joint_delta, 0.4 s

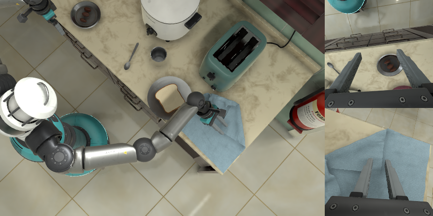R joints 82 42 -81 49 -140 84 82, 561 -504 837, 17 -67 -72, -96 -29 5, 27. L joints 124 65 -96 110 -68 108 -133, 334 266 988, 0 0 -100, 0 100 0, 80. Torso joints 100. Camera 239 -454 2188, 14 14 -98, 72 -69 1

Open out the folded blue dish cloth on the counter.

R488505498510496489511500
